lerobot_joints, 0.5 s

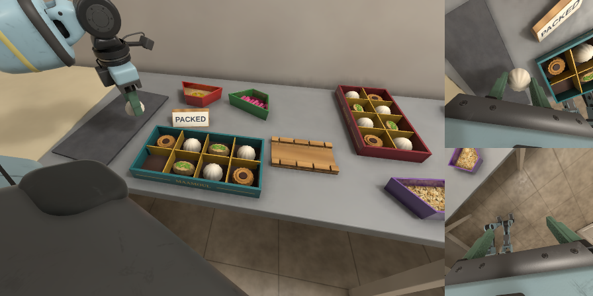R joints 157 65 -90 110 -62 115 -129, 396 -345 274, 0 0 -100, 0 -100 0, 110. L joints -25 94 65 110 94 -98 6, 414 489 91, 1 1 -100, -30 -95 -2, 45. Torso joints 365. Base. Camera 193 46 405, 55 39 -74, 58 -81 0
{"right_j1.pos": 157.3, "right_j2.pos": 65.0, "right_j3.pos": -90.0, "right_j4.pos": 109.7, "right_j5.pos": -61.9, "right_j6.pos": 115.2, "right_j7.pos": -128.7, "right_grip.pos": 100, "left_j1.pos": -25.2, "left_j2.pos": 94.3, "left_j3.pos": 64.5, "left_j4.pos": 109.8, "left_j5.pos": 94.5, "left_j6.pos": -97.5, "left_j7.pos": 6.0, "left_grip.pos": 41, "t1.pos": 365.0, "forward.pos": 0.0, "left.pos": 0.0, "turn_left.pos": 0.0}

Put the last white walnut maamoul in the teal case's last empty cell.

{"right_j1.pos": 157.3, "right_j2.pos": 65.0, "right_j3.pos": -90.0, "right_j4.pos": 109.7, "right_j5.pos": -61.9, "right_j6.pos": 115.1, "right_j7.pos": -128.7, "right_grip.pos": 100, "left_j1.pos": -22.6, "left_j2.pos": 95.1, "left_j3.pos": 63.2, "left_j4.pos": 131.1, "left_j5.pos": 98.7, "left_j6.pos": -95.6, "left_j7.pos": 26.2, "left_grip.pos": 40, "t1.pos": 365.0, "forward.pos": 0.1, "left.pos": -0.1, "turn_left.pos": 0.0}
